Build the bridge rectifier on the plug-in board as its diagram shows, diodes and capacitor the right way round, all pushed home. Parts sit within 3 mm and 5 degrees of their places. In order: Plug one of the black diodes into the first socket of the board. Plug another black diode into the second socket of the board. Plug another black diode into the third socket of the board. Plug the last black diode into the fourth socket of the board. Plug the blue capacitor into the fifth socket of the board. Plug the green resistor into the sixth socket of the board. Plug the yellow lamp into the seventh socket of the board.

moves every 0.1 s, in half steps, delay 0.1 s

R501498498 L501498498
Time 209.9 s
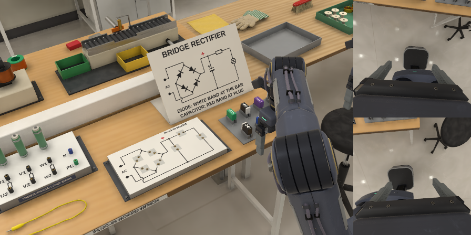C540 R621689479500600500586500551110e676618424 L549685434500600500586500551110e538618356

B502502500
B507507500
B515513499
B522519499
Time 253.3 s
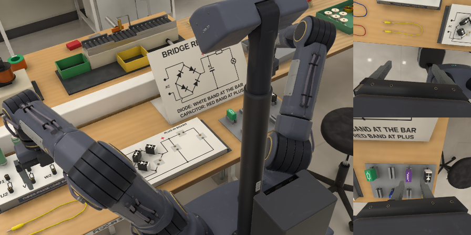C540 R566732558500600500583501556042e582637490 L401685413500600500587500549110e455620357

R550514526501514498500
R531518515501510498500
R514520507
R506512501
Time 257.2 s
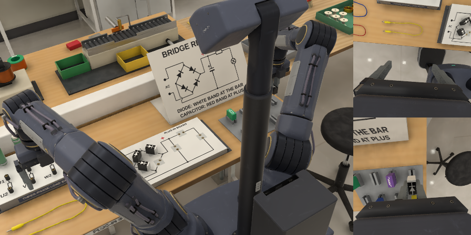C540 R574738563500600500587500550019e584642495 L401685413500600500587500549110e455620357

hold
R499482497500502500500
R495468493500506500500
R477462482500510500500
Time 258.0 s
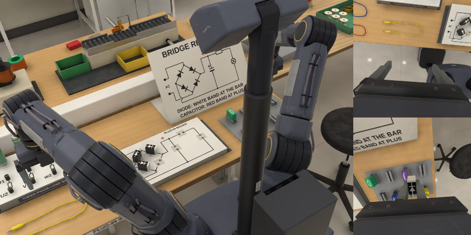C540 R561730553500600500593499537019e580633487 L401685413500600500587500549110e455620356

R406496428499516502500
R403500426499518502500
R402500428499518502500
R402498428500516500500e478488490
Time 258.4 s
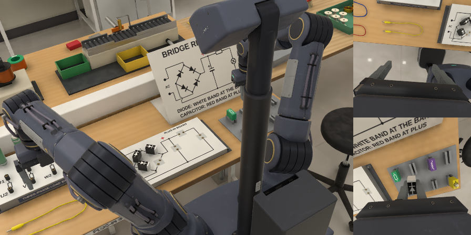C540 R539730537500600500597500525019e574628482 L401685413500600500587500549110e455620357

R404498427500516500500
R404498427499516502500
R401498425499518502500
R401498425500518500500
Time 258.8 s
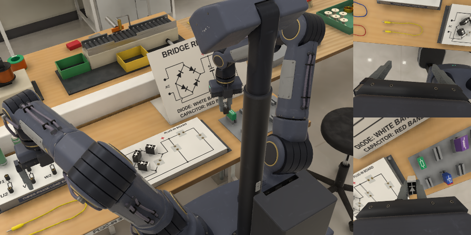C540 R517729521500600500599500512019e567626481 L401685413500600500587500549110e455620357

R404498427500516500500
R404500427499516502500
R401500425499518502500
R402498428499518502500
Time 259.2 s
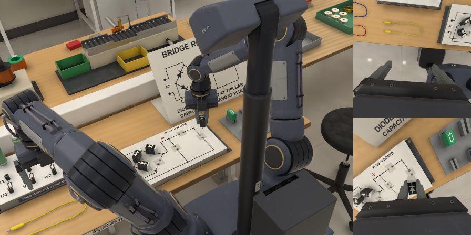C540 R495730505500600500600500499019e554626481 L400685413500600500587500549110e455620357

R403498429499518502500
R408498429499518502500
R412498433500516500500e432512494
R420502441500516500500
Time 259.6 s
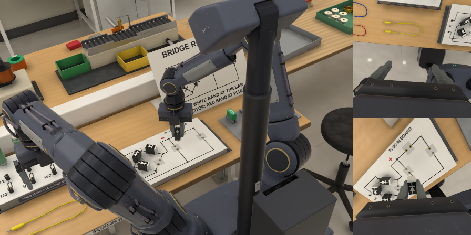C540 R473729490501600500599499486019e538628480 L400685412500600500587500549110e455620356

R433508450499516502500
R447518459499514502500
R463526471501512503500
R483528485
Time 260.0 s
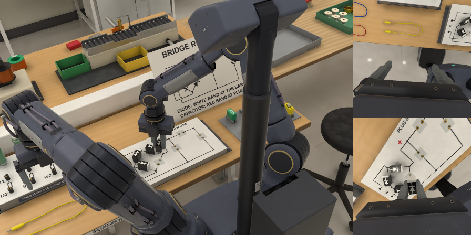C540 R461733481500600500597500475019e526631477 L400685412500600500587500549110e455620356

R496524494500502500500
R503514499
hold
R503498499
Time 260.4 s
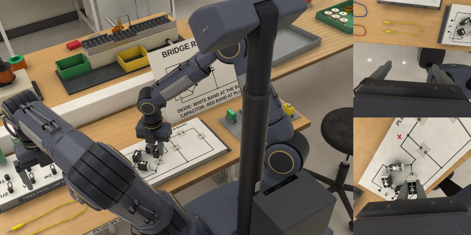C540 R460737480500600500597500474019e523632478 L400685412500600500587500549110e455620356

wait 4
R504498500
hold
hold
R502500501
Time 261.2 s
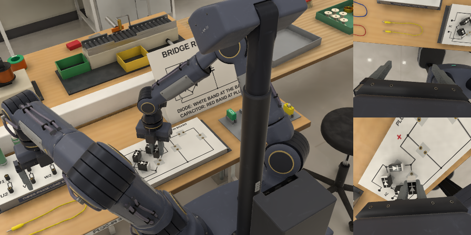C540 R460737480500600500597500474019e523632478 L400685412500600500587500549110e455620356

hold
R503506499
R503516499
R503524499
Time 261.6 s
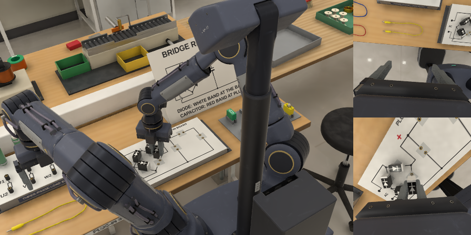C540 R460738481500600500597500474019e523632478 L400685412500600500587500549110e455620356

R503522499
R503518499
R503512499
R503510499
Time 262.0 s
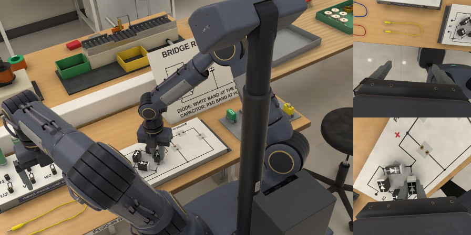C540 R460743481500600500597500474019e520635479 L400685412500600500587500549110e455620356

R503510499
R503510499
hold
hold
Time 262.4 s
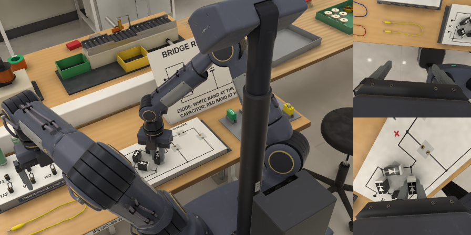C540 R460745481500600500597500474019e519635479 L400685412500600500587500549110e455620356

hold
R503512499
R503520499
R503522499
R503524499
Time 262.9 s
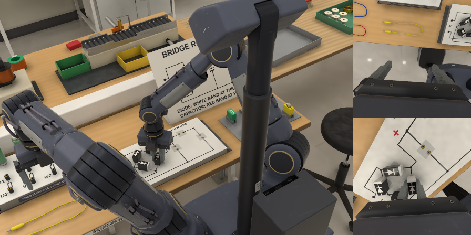C540 R460746481500600500597500474019e519636479 L400685412500600500587500549110e455620357

R503520499
hold
R503516499500500500500
hold
R503514499
R503504499
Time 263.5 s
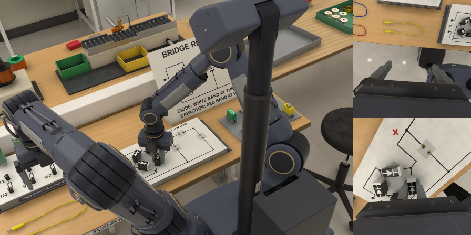C540 R460747481500600500597500474019e518636479 L401685412500600500587500549110e455620357

R503496499
R503492499
hold
hold
R503492499500500500523
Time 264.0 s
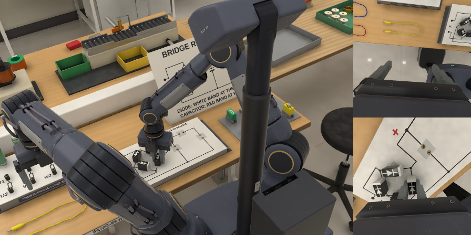C540 R460747481500600500596500474019e518636479 L400685412500600500587500549110e455620356

hold
hold
hold
hold
hold
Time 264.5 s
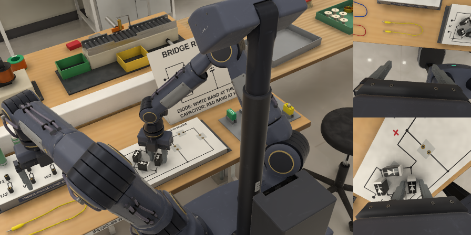C540 R460746481500600500597500474042e519636479 L400685412500600500587500549110e455620356

R503494499
R503480499
R504460500e522486500
R510446503e534480499
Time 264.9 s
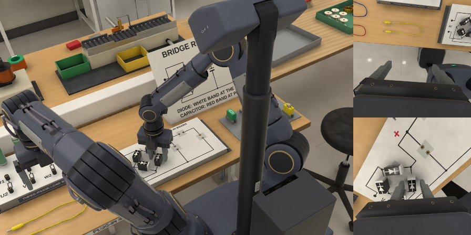C540 R460743481500600500597500474042e520635479 L400685412500600500587500549110e455620356

R530446512500506500500e546474496
R559454524500512500500e564468496
R586470537500518500520e576468499
R603486545500520500500e580474499
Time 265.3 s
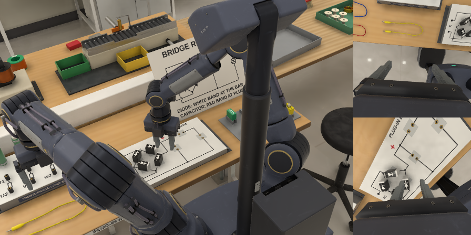C540 R472732486500600500594500466042e535627478 L400685412500600500587500549110e455620356

R612496550500522500500e584478496
R612500550500524500500
R612500550500524500500
R612500550500524500500
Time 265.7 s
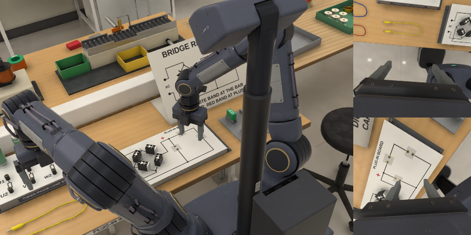C540 R496732497499600500587501450062e553623476 L400685412500600500587500549110e455620357

R612498548501524498500
R611498547501522498500
R608500548500522500500
R612500550500524500500
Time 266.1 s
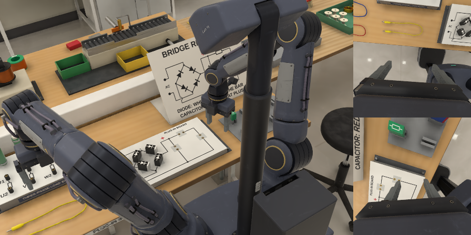C540 R521732508499600500576501435062e567621471 L400685412500600500587500549110e455620357

R608498548501524498500
R606498547501524498500
R595500542501522498500
R585502537501522498500
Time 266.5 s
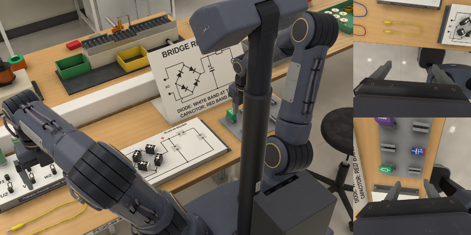C540 R541732517500600500565500424062e573621468 L401685413500600500587500549110e455620357

R572506530500522500500
R556512523500520500500
R540516517501516498500
R522520509501510498500
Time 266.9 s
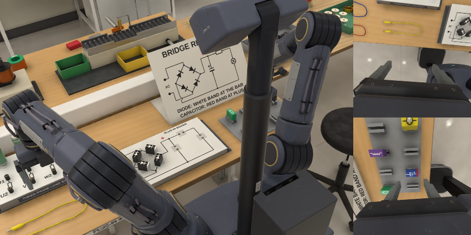C540 R556734524500600500551500414062e575622470 L401685413500600500587500549110e455620357

R512516503
hold
hold
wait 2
R499500497
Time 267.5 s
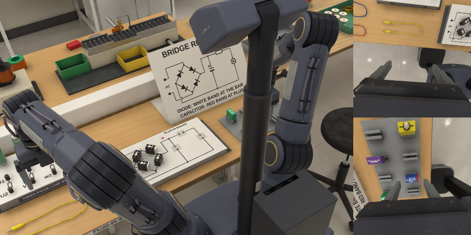C540 R557736524500600500550500413062e575623471 L401685413500600500587500549110e455620357

hold
R498500499
hold
hold
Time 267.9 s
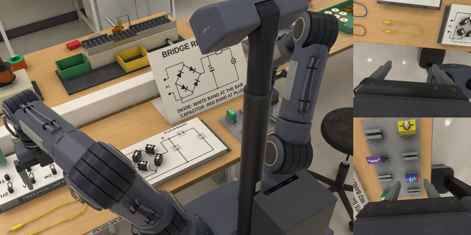C540 R557737524500600500550500413062e575623472 L401685413500600500587500549110e455620357

hold
R501514498
R501532498
R503542499
R503544499
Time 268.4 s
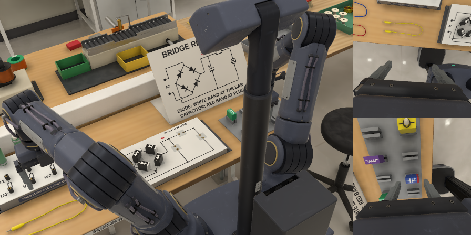C540 R557741524500600500550500413062e573625476 L401685413500600500587500549110e455620357

R501532498
R501520498
R501510498
hold
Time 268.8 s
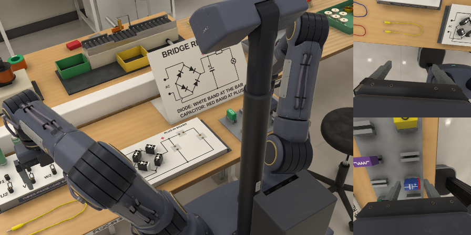C540 R557748524500600500550500413062e572626480 L401685413500600500587500549110e455620357

R501498498
R501498498500500500460
R501498498500500500460
R501498498500500500460
hold
R501500498500500500460
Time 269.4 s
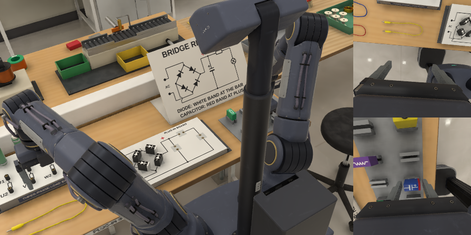C540 R557748524500600500550500413048e572627480 L401685413500600500587500549110e455620357

R501500498500500500490
R501496498500500500490
R501486498500500500490
R500472500
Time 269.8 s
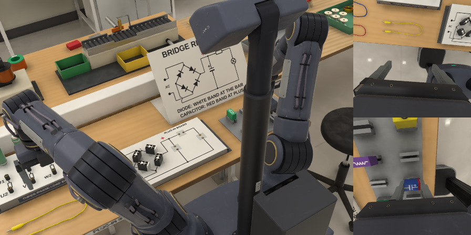C540 R557747524501600500550500413039e572626479 L401685413500600500587500549110e455620357

R500456500
R501448498
R502466496
hold
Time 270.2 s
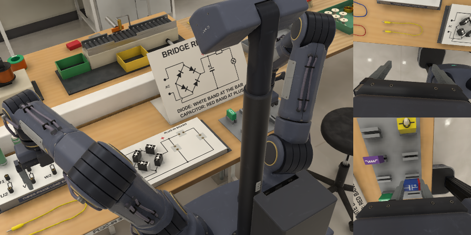C540 R557738524500600500550500413039e574623473 L401685412500600500587500549110e455620357

hold
hold
hold
R500488500502488501500
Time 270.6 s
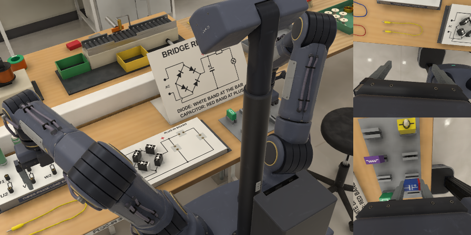C540 R557738524501600500550500413039e574623473 L401685413500600500587500549110e455620357

R496476498501472503500
R486466493499450502500
R472464489498432499500
R455472483500424500500
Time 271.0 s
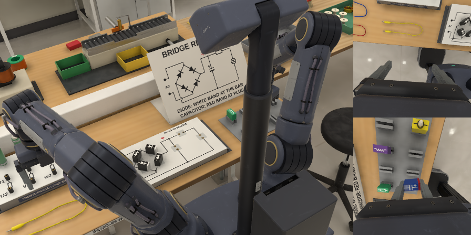C540 R555733523500600500572500431039e576622470 L401685413500600500587500549110e455620357

R437482478500422500500
R424490474500422500500
R415496470500420500500
R409498467500420500500
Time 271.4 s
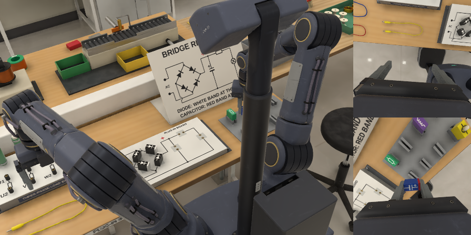C540 R540729519500600500599500485039e575621468 L401685413500600500587500549110e455620357

R405498467500422500500e480508528
R403500466499420502500
R405500467499420502500
R401498465499420502500
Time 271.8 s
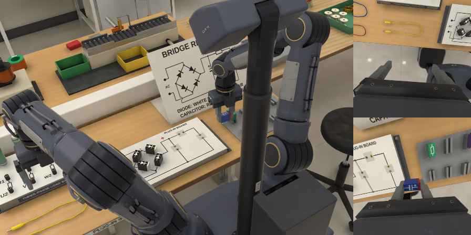C540 R518729512500600500589500545039e570623474 L401685413500600500587500549110e455620356

R405498467500422500500
R407498468500420500500
R411500468499422502500
R417500469499422502500
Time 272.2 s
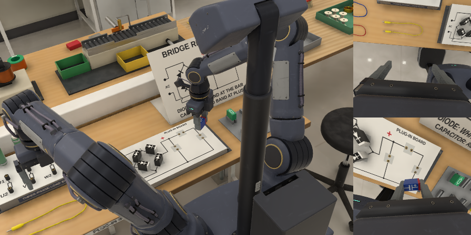C540 R494729504500600499540500592039e556628484 L400685413500600500587500549110e455620356

R422502473502420501500
R434506477502420501500
R445512480499422502500
R460520485499428502500
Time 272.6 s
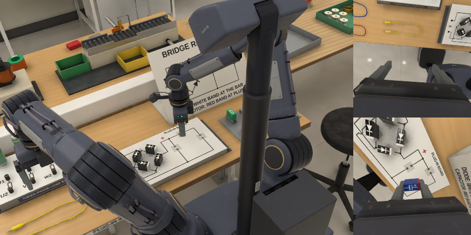C540 R479731499500600500480500598039e546633490 L400685412500600500587500549110e455620356

R474526490500440500500
R487524494500462500500
R497520496501482503500
R503510499
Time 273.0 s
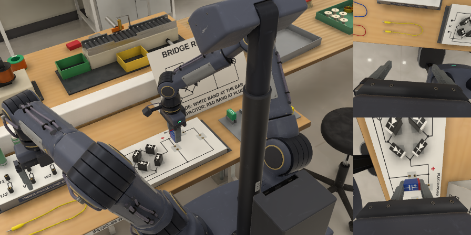C540 R475736498501600500452501588039e542637494 L400685412500600500587500549110e455620356

R504502500500500500500
hold
hold
hold
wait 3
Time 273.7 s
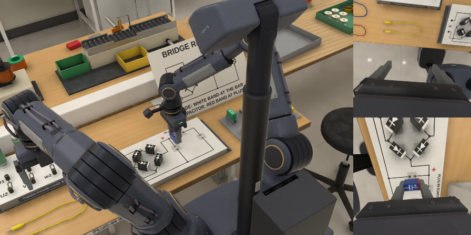C540 R475737498500600500451500587039e542638494 L400685412500600500587500549110e455620356

hold
R503510499
R502522501
R502526501
R503522499e495514511
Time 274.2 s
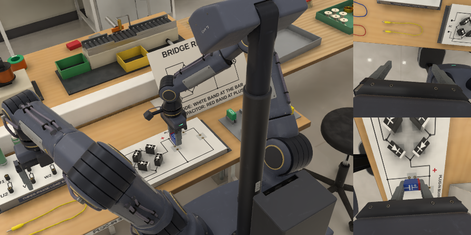C540 R475741498500600500451501587039e541639495 L400685412500600500587500549110e455620356

R503514499e497510510
R503508499
R501510498
R501512498
